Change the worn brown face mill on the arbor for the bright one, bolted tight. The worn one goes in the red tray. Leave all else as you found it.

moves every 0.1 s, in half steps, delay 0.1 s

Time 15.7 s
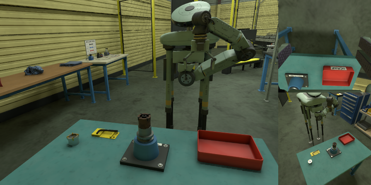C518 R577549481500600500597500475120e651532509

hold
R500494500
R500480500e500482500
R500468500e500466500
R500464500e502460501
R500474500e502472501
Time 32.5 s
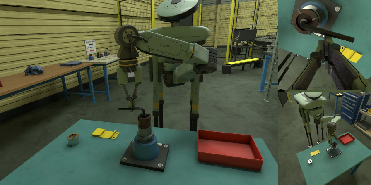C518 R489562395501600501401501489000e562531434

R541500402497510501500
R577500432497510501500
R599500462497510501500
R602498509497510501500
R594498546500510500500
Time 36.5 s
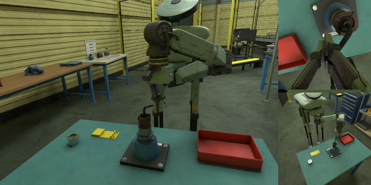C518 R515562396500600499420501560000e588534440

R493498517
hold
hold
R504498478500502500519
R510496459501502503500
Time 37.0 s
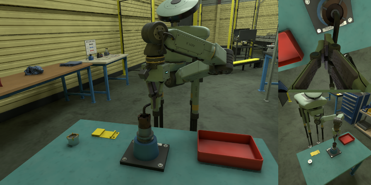C518 R514561400501600500420501560000e587534440

R511496457510500513500
R508494469518500525500e504516495
R504494484527500535500e513516499
R503494499531500541500e522528498
R500494506534500544500e529530503
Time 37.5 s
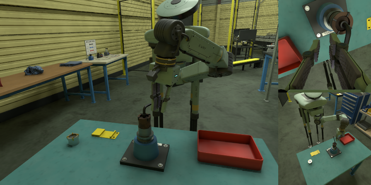C518 R516560392481597515423476559019e589538439

R501492509535500546500
R501490509535500546500
R501492509537500547500
R501494509536500545500
R501492509534500544500
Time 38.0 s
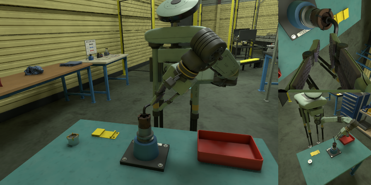C518 R516558394445572542443430544019e594553438

R500492506528500537500
R500496504523500529500
R501498503513500516500
hold
hold
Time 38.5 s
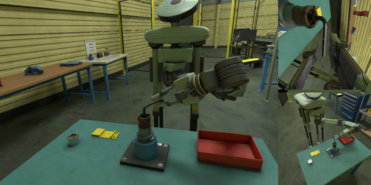C518 R517556395429547553463411529019e596564437

hold
R490508509499506502500
R483516517498510506500
R477520521
R478516517
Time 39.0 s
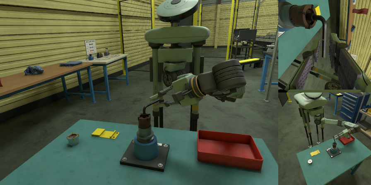C518 R514558397431545556467411531019e596567437

R487508510
hold
hold
hold
R500500500500500500481
hold
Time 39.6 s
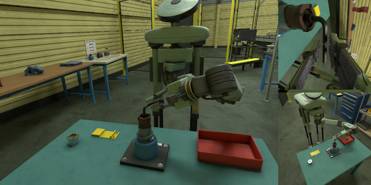C518 R512560399431545556467411531019e596567437

hold
hold
hold
hold
hold
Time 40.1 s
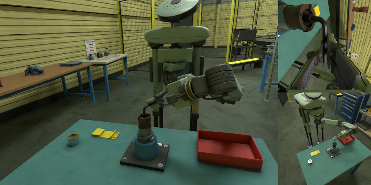C518 R512560399431545556467411531007e596568437

hold
R500494500
R502484501
R496476505494502500500
R484474513483504500500
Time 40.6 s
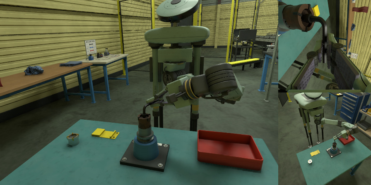C518 R512558399431546556467411531007e596566437

R464486526465508497500
R442502543442514494500
R426518554426520492500
R421528557420524489500
R421534557422528486500e490450503
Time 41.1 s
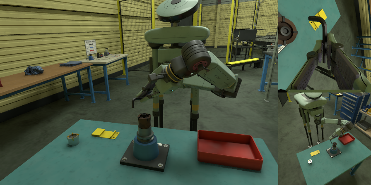C518 R498558409440571537469437571007e595557437

R421536557423530482500
R421540557427534477500
R424544556431534474500
R425550554434534471500
R430554552439534469500e415438492
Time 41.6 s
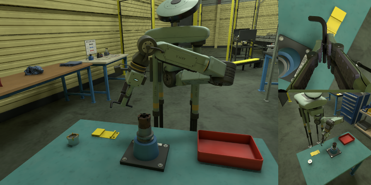C518 R478569423462593496489500599007e584540436

R435564549446532468500e397466482
R442572543453528468500e387498476
R449580536461522474500e395518477
R460590529470518477500e409518485
R475586520481512484500e437514492
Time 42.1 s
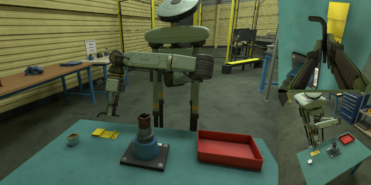C518 R462588434483591462520541589007e557538431

R487572510490508492500
R496548505496504499500
R499522502
hold
hold
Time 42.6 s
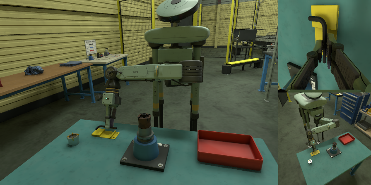C518 R460601436486589456526546585007e552541430

hold
R501508498501498498500
R499516497
R499520497
R500516500
R500508500
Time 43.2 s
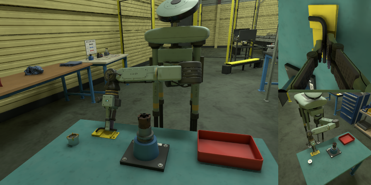C518 R460604436487589457526545585007e551542430

hold
hold
hold
R500500500500500500510
hold
hold
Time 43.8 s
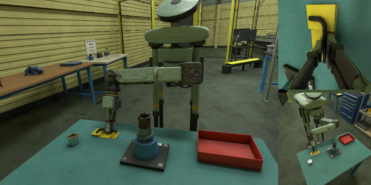C518 R460605436487589457526545585008e551542430

hold
hold
hold
R502490505
R503472514
R507446516
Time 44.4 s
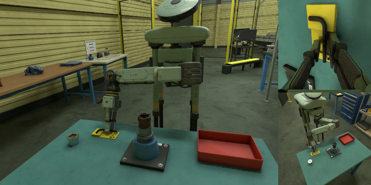C518 R460603436487589457526545585017e552541430

R508424507
R514408497503500499500
R521400485506500496500
R531402471510498496500e537478510
R541410456512498496500
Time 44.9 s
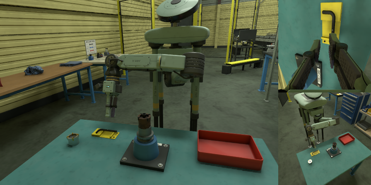C518 R464581436488590459527543586017e558532433

R552420441517498496500
R560432431517500494500
R563446424520500493500
R564462420520498493500
R568470415523498492500
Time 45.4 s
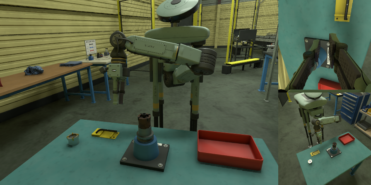C518 R478563420492596474528527592017e570533435

R568474415521498491500
R570478412521498491500
R568482415520498493500e504496501
R560492425517498494500e501484507
R547506441513498494500
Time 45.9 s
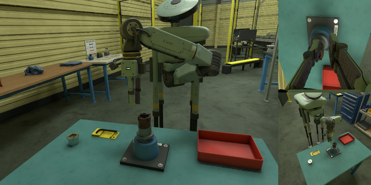C518 R497557398498600495527506596017e573532436

R530512463509500495500
R513508484
hold
R500500500
hold
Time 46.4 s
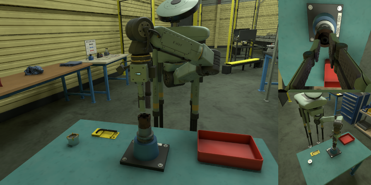C518 R502558391501600500527500596017e572533435

R498508499500500500509
R498520499499500502500
R500528500
R503526499
R500516500
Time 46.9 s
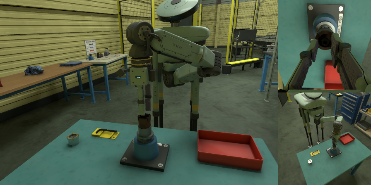C518 R502563391500600500527500596026e574535435

R500508500
hold
hold
hold
R500500500500500500484
hold
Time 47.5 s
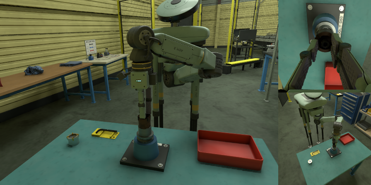C518 R502564391500600500527500596026e574536435

hold
hold
hold
hold
R499500497500486500500
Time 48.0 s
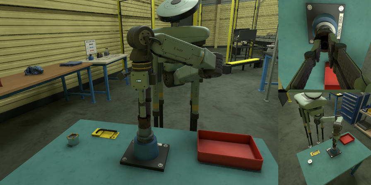C518 R502564391500600500527500596014e574536435

R499500497500462500496
R499500497500436500500
R501500498498416499500
R501500498498402499500
R501500498500396500500
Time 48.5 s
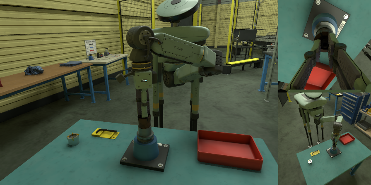C518 R502564391501600500470500595014e575532436

R501500498499396502500
R501500498497398501500
R500500500498398499500
R500500500500396500500
R500500500500402500500
